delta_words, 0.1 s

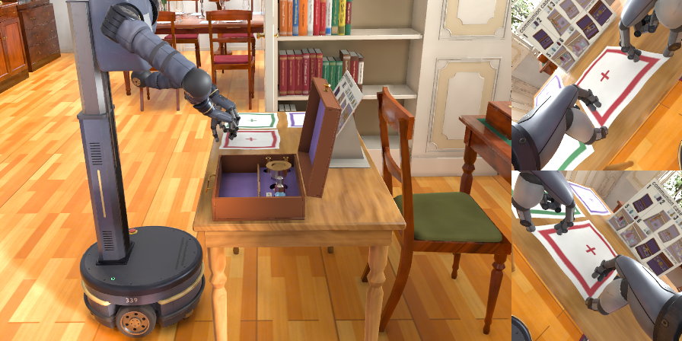R -138 703 2021, 4 100 2, 93 -5 35, 40, tips 14 19 125, 24 74 126, 6 75 125, -10 41 66, -22 39 60. L -134 710 2193, 5 100 -1, -94 5 33, 40, tips 15 -19 125, 23 -75 125, 6 -74 125, -10 -40 66, -21 -39 59. Base. Camera 742, -1 39 92, 100 2 0

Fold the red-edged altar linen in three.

R left 1 down 9 tipaway 0t500500500r500500500l501500499 L down 6 near 1 tipaway 0 open 1t500500500i500500500m500500500r500500500l500500500 B500500500
